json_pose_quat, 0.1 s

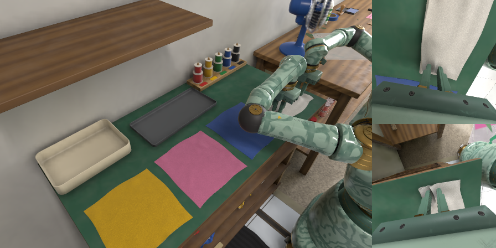R 488 -92 815, 0 -1 -100, -100 0 0, 14. L 488 94 815, 1 0 -100, -100 1 -1, 16. Base. Camera 180 906 1480, 53 -49 -69, -68 -73 0
{"right": {"position": [0.488, -0.092, 0.815], "rotation": [0.004, 0.707, -0.707, 0.005], "gripper": 0.014}, "left": {"position": [0.488, 0.094, 0.815], "rotation": [0.002, -0.704, 0.710, -0.005], "gripper": 0.016}, "base": [0.000, 0.000, 0.000]}

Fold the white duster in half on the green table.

{"right": {"position": [0.486, -0.092, 0.812], "rotation": [0.006, 0.707, -0.707, 0.002], "gripper": 0.013}, "left": {"position": [0.487, 0.094, 0.811], "rotation": [0.002, -0.704, 0.710, -0.004], "gripper": 0.013}}
